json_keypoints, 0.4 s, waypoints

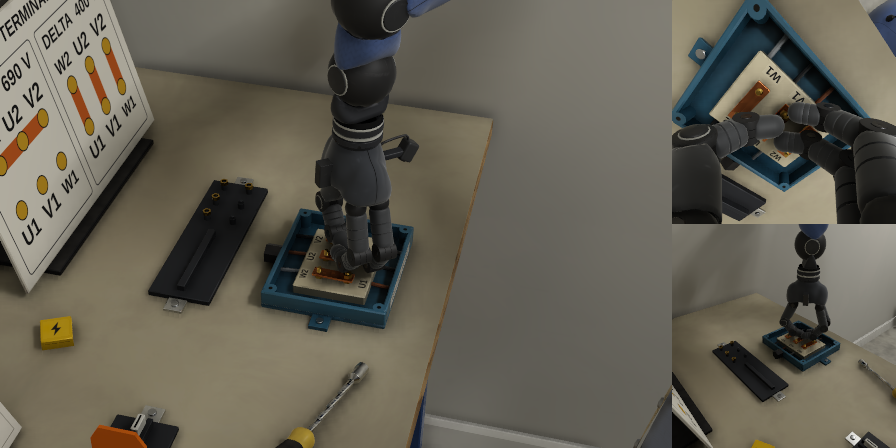R 658 -182 832, 2 4 -100, -91 41 0, 0, tips 0 -11 159, 15 13 161, -15 1 156. Base. Camera -25 680 1718, 50 -62 -60, -77 -64 2
{"arm": {"points": [655.8, -186.5, 952.3, 666.8, -186.3, 832.3, 648.5, -178.2, 832.4], "thumb": [0.0, -11.4, 159.3], "index": [15.2, 13.0, 161.4], "middle": [-15.2, 0.7, 156.1]}, "base": [0.0, 0.0, 0.000]}

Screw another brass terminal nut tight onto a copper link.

{"arm": {"points": [655.4, -187.2, 950.9, 663.2, -194.7, 830.9, 656.1, -175.7, 831.0], "thumb": [0.0, 4.2, 148.1], "index": [15.2, -3.3, 152.1], "middle": [-15.2, -3.3, 153.5]}, "base": [-0.2, 0.2, 0.000]}
